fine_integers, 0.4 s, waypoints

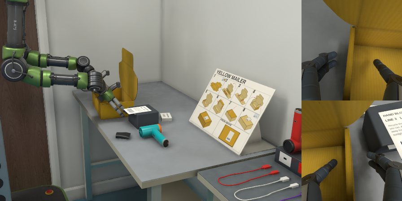R 495 -208 843, 61 -8 -79, -13 -99 0, 73, tips 0 -44 144, 12 43 145, -12 48 146. L 530 45 840, 62 -7 -78, -12 -99 -1, 88, tips 0 62 144, 12 -43 145, -12 -43 145. Base. Camera -79 -1746 1429, 41 86 -31, 90 -43 0
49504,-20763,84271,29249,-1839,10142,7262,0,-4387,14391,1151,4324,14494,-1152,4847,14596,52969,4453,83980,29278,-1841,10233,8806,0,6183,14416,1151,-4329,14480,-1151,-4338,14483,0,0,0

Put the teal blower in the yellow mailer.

45651,-24083,92389,30546,-1735,7449,7027,0,-4411,14355,1151,4394,14536,-1152,4290,14548,49945,7867,91719,29831,-1969,7574,6988,0,4371,14368,1152,-4319,14488,-1151,-4369,14495,-8,14,6
